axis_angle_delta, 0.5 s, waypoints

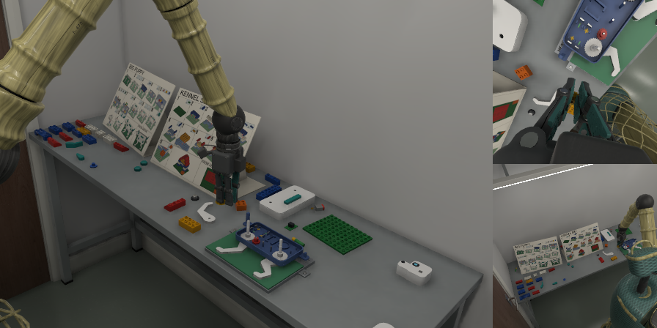R 563 -524 123, 0 0 -100, -100 5 0, 11. Base. Camera -466 -1082 781, 81 40 -43, 45 -89 3

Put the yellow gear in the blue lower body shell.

position: -4.4 -14.4 -0.6; rotation: -0.02 0.02 -1.00 14.9; gripper: 0.6
base: 0.0 0.0 0.0
